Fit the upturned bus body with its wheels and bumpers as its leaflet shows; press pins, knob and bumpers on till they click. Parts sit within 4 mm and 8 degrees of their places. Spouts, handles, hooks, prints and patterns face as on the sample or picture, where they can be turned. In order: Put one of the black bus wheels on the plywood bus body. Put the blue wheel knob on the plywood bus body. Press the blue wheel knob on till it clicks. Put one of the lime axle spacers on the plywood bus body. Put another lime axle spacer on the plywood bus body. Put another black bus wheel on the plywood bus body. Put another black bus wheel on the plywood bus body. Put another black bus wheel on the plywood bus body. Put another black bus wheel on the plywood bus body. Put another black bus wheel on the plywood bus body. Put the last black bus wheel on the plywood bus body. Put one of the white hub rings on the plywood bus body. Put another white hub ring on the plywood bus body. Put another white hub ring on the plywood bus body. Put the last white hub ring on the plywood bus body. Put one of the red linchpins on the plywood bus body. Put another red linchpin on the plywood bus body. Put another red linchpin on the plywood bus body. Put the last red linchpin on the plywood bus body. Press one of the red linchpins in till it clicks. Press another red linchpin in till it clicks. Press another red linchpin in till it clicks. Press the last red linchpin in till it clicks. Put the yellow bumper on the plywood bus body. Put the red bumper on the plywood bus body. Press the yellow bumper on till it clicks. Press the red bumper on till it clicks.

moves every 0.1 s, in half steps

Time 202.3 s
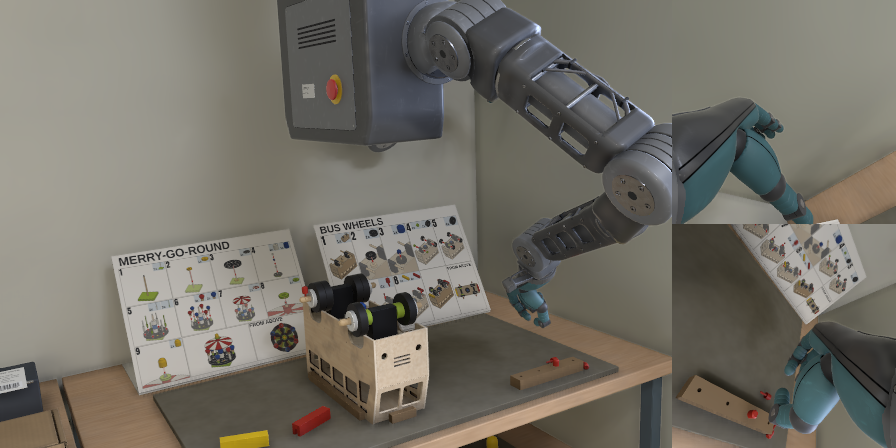C511 R593615572533594511470499595010t517529606i518565608m507543574r490540566e601527466 L602504660500600500411500455096t515512623i521394624m504394625r487393622e526519684

R562574499494502517500
R541558500495502511500
R518536501
R504518499
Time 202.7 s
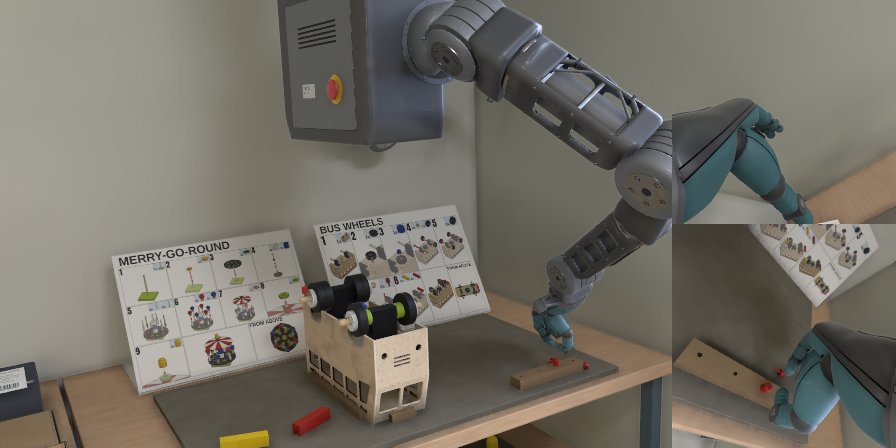C511 R602627572525597507472500596010t517529606i518565608m507543574r490540566e607527474 L603504660500600500411500455096t515512623i521394624m504394625r487393622e526519684

hold
hold
hold
hold
R498512500500500502500
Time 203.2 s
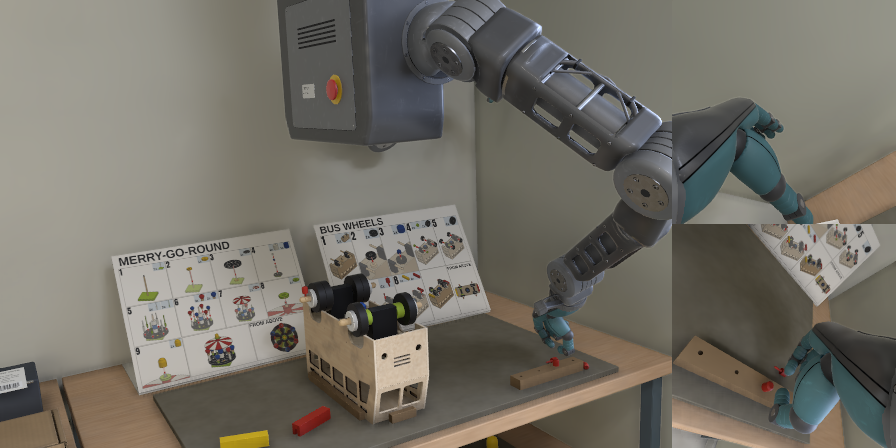C511 R602628572525597507472500596010t517529606i518565608m507543574r490540566e607527474 L602504660500600500411500455096t515512623i521394624m504394625r487393622e526519684

R498524500
R498532501501498502500
R498532501
R498524500500500500500
